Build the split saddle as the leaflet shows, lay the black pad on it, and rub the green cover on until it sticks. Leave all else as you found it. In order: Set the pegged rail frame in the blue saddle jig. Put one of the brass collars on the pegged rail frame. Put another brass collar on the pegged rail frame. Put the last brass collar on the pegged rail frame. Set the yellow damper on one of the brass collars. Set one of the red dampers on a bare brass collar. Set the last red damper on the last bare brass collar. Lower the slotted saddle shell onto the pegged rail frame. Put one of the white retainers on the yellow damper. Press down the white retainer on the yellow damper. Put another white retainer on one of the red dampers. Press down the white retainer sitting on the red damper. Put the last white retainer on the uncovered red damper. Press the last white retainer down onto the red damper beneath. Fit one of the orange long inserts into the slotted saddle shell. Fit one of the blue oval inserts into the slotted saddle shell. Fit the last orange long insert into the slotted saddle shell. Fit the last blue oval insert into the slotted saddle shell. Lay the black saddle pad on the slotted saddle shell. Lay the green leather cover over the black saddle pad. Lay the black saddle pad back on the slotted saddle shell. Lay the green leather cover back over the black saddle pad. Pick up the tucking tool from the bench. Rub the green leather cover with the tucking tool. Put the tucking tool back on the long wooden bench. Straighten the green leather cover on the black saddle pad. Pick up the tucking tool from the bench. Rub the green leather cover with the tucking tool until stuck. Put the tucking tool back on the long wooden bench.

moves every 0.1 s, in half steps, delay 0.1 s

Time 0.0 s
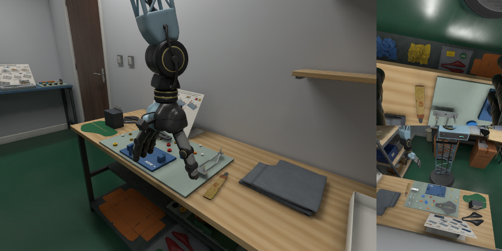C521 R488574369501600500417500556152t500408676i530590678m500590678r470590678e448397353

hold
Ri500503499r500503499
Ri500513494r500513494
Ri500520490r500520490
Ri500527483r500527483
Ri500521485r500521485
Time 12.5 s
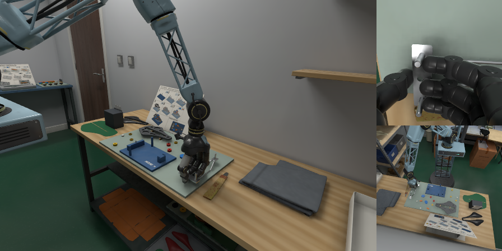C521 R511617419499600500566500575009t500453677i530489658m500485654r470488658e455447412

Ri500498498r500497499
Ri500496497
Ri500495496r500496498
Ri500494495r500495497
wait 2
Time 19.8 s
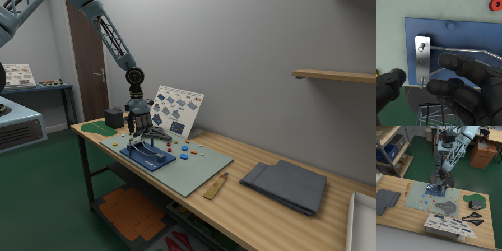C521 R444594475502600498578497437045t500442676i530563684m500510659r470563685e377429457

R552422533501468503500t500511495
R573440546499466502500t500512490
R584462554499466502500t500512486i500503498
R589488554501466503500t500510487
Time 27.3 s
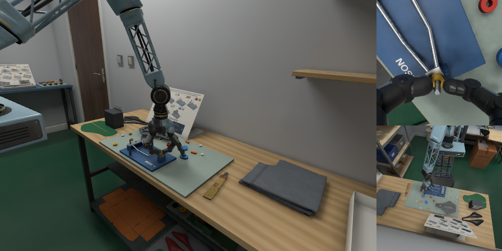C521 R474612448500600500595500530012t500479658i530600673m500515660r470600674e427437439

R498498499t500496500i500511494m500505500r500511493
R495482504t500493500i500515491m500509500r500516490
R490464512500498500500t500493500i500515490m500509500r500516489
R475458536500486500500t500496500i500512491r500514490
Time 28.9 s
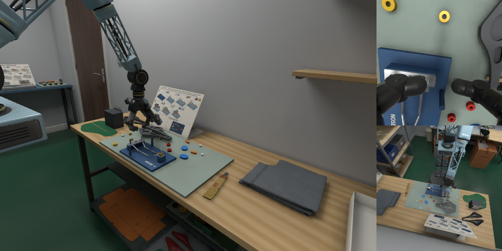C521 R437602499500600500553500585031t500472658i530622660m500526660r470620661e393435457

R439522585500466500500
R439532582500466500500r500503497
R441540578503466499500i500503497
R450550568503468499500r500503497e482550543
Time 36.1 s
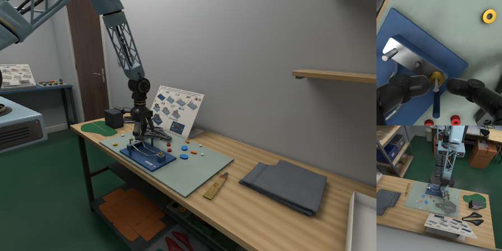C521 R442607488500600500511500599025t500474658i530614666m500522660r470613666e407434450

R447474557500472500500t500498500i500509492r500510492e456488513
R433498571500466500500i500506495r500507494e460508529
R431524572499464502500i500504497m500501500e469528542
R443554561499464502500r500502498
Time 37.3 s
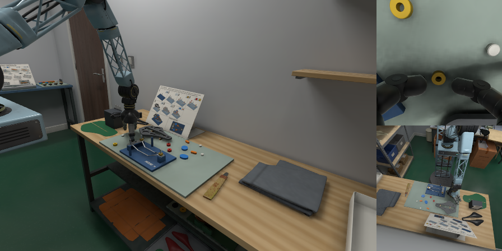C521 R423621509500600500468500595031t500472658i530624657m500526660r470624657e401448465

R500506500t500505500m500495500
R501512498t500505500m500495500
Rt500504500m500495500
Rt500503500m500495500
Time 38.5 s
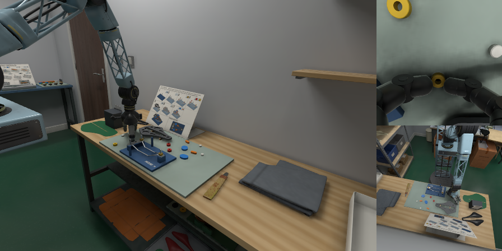C521 R423623508500600500468500595013t500479658i530621660m500515660r470621660e402449465

Ri500492506r500492506
R500498500i500492506r500492506
R500486500i500492505r500493505
R500474496i500492505r500492505
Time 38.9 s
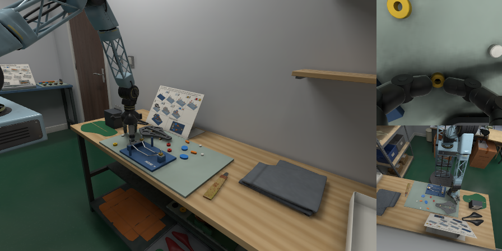C521 R423622508500600500468500595013t500479658i530611667m500515660r470612667e402448465

R505462482500492500500i500492505r500492505
R509454463500484500500i500493504r500493504
R515448443500476500500i500494503r500494504
R518444426500470500500
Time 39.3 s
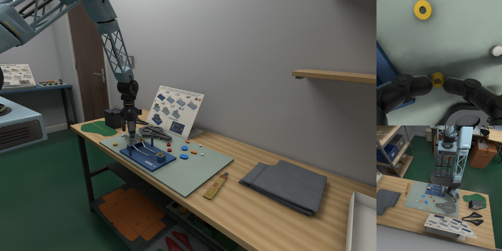C521 R425613501500600500458500591013t500479658i530602673m500515660r470603672e403439457

R521446419500468500500
R520448416499466502500
R520456420497468501500
R518464426497472501500
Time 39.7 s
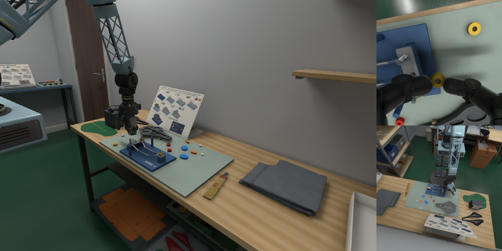C521 R429602483500600501437500578013t500479658i530600673m500515660r470601674e408427441

R515478439499480502500
R511490453500486500500
R507500474
hold
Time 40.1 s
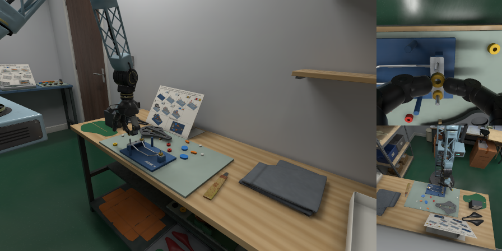C521 R432599473500600501429500570013t500479658i530600673m500515660r470601674e411423434

hold
hold
R499508502
R501518503
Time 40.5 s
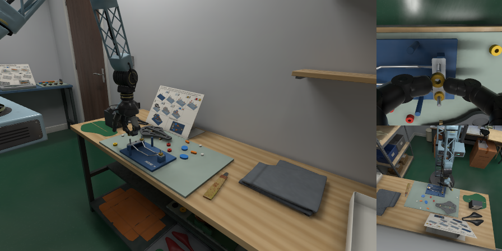C521 R432600473500600500429500570013t500479658i530600673m500515660r470601674e411423434

R501520503
R500516500
R500512500
R500510500
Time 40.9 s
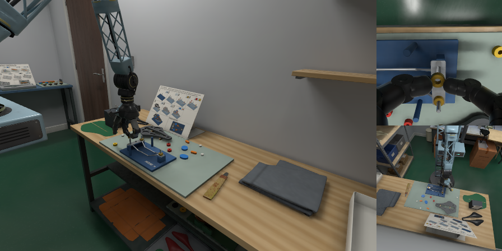C521 R432603474500600500429500570013t500479658i530600673m500515660r470601674e412426437

R500512500
R498514499
R500518500
R500520500
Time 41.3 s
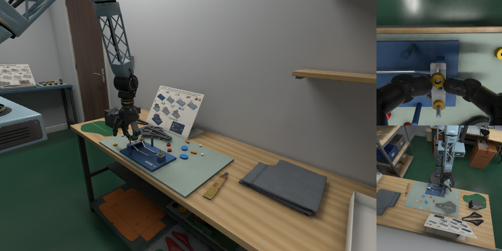C521 R432607474500600500429500570013t500479658i530600673m500515660r470601674e413428439

R500522500
R500520500
R500516500
R500512500
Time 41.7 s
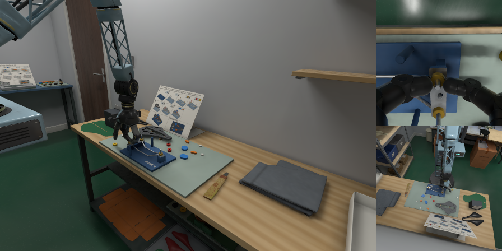C521 R432611474500600500429500570013t500479658i530600673m500515660r470601674e415432442

hold
hold
hold
Rt500502499m500496498r500499500
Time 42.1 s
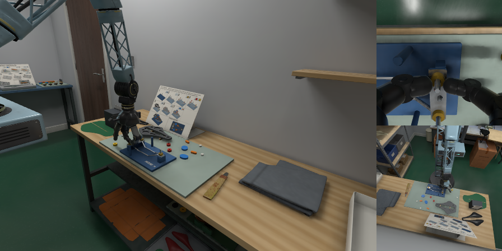C521 R432612474500600500429500570013t500479658i530600673m500515660r470601674e415432443

Rt500501499m500499499r500499500
Rt500499500m500501500r500501500
Rr500501500
Rt500498500m500501500
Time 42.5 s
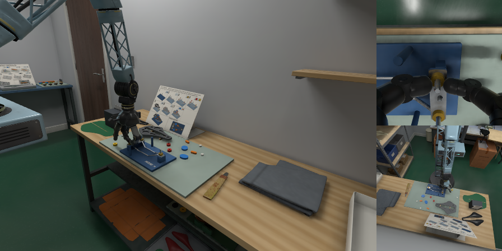C521 R432612474500600500429500570014t500478658i530600673m500516660r470601674e415432443

R500496500t500496500i500511494m500506500r500510494
R497480501t500493500i500515491m500509500r500515490
R493462503500502500500t500492500i500515490m500510500r500516490
R476448516500508500500t500495500i500513490r500514490
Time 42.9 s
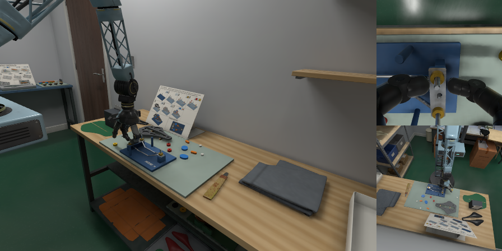C521 R431607474500600500429500571028t500473658i530614665m500524660r470614665e413429440

R453446529499514502500t500498500i500510493r500509492
R432466544500516500500r500506495e431476515
R420494551500516500500i500503497e428498539
R423526551498518499500i500501499e442522558
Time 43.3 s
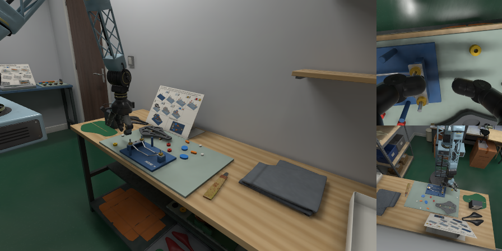C521 R418600482500600501438500578033t500470658i530623658m500527660r470625657e400424443

R432550544498518499500e457540568
R449570532500516500500e474554571
R466578521502514501500e487560565
R482566510502510501500e499552549
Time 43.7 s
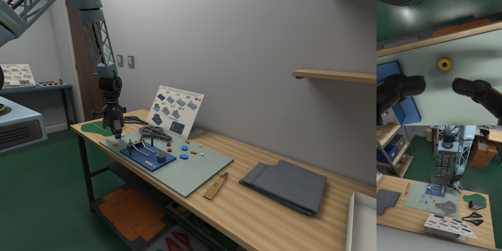C521 R406614490500600500448500586033t500470658i530624657m500527660r470624657e393435457

R493548503502506501500
R500526500
hold
hold
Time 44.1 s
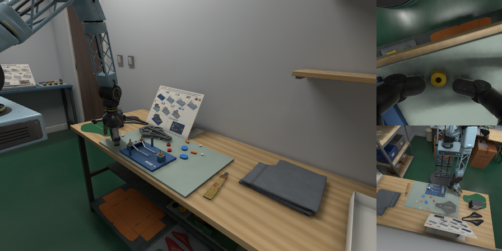C521 R406621490500600500451500587033t500470658i530624657m500527660r470624657e394440462

hold
R500506500t500502500m500498500
R500512500t500505500m500495500
R500510500m500495500
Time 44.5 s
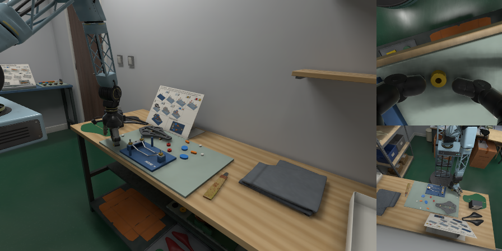C521 R405622490500600500450500587030t500472658i530624657m500525660r470624657e395441462

Rt500504500m500495500
R500500500t500503500m500495500
Rt500503500m500495500
Rt500503500m500495500
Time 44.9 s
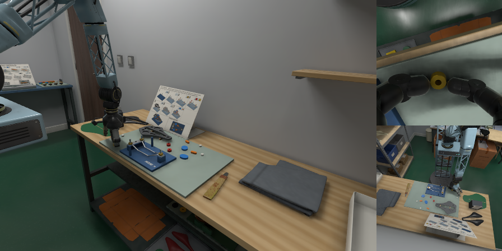C521 R405623491500600500450500587020t500476658i530624657m500519660r470624657e395442463

Rt500504500m500495500
Rt500504500m500495500
Rt500500499m500499499
Rt500501498i500497503m500496497r500499501
Rt500502498i500493506m500495497r500494505
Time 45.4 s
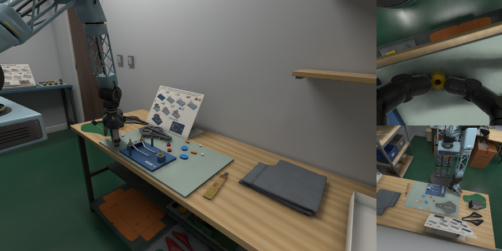C521 R405622491500600500450500587015t500478658i530624657m500516661r470624657e395441463

Rt500503499i500493506m500495498r500491507
R500498500t500503499i500492506r500492507
R500488500i500492506r500492506
R503472499i500492506r500492506
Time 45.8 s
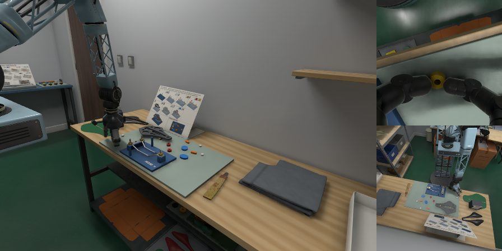C521 R405622491500600500450500587014t500478658i530616664m500515660r470616664e395441462

R510452495i500492505
R520440487500502500500
R539436475i500496502r500498501
R559438464498502499500i500495503
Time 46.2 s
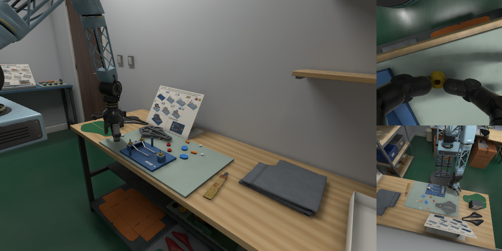C521 R409612489500600501451499587014t500478658i530607670m500515660r470609670e396431453

R574446454500504500500i500494503r500498501
R580454449499504502500r500497502
R584464449
R587470449498502499500
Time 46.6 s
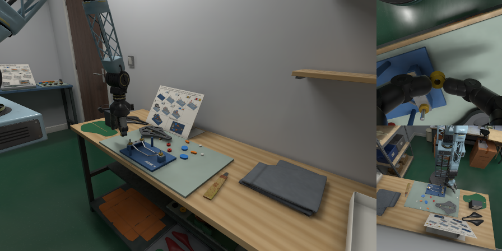C521 R425600479500600501453499588014t500478658i530601673m500515660r470606671e405423439

R588476447498504499500
R586480446500504500500
R589486445500504500500
R589488445
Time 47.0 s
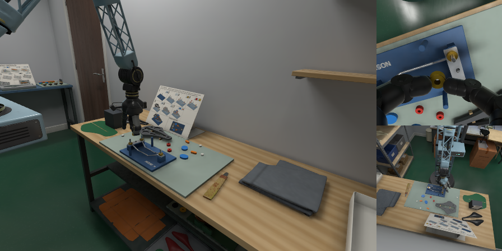C521 R443595467500600500455500589014t500478658i530600674m500515660r470605672e415421427

R588492447500504500500
R588498447e544508464
R583506448498502499500
R574512454498502499500
